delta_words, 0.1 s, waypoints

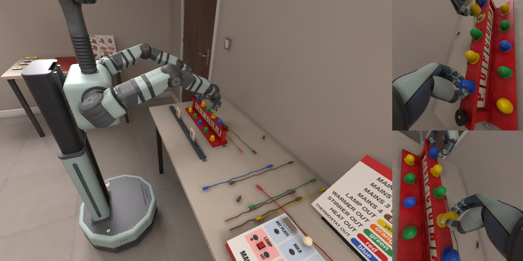R 153 559 968, 4 100 1, 44 -2 90, 18, tips 15 23 104, 21 54 106, 5 53 105, -9 37 47. L 60 578 1185, 3 100 4, -96 2 28, 16, tips 15 -24 104, 22 -54 105, 4 -50 105, -8 -37 47. Base. Camera 714, 4 60 80, 100 -7 0

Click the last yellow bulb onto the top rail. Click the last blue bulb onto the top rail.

R left 1 close 15t501517494i498490497m500492497r500499500 L up 1 near 3 tipaway 0 close 15t498483494i498509498m501507496r500500500 B500500500
